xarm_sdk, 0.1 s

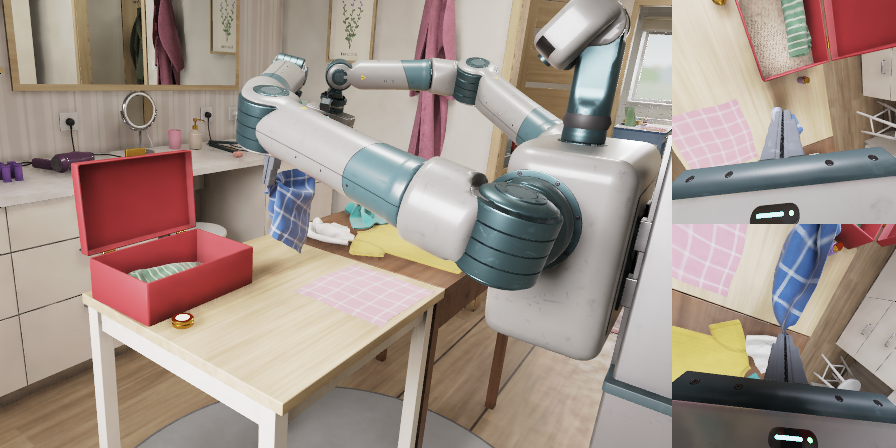R 757 -268 249, 22 -1 -97, 94 26 21, 2. L 737 -54 251, 21 -1 -98, 97 -11 21, 2. Base. Camera -111 859 534, 55 -78 -30, -80 -59 7
right.set_servo_cartesian([757.2, -267.6, 249.3, 167.6, 3.8, 104.7])
right.set_gripper_position(12)
left.set_servo_cartesian([736.6, -54.3, 250.6, 168.1, -0.9, 83.9])
left.set_gripper_position(13)
base.move(0.0, 0.0, 0.0)

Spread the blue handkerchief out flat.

right.set_servo_cartesian([720.1, -265.5, 279.9, 170.2, 1.4, 98.4])
right.set_gripper_position(0)
left.set_servo_cartesian([713.7, -47.5, 282.1, 170.7, -1.4, 81.0])
left.set_gripper_position(1)
base.move(0.2, -0.1, 0.0)
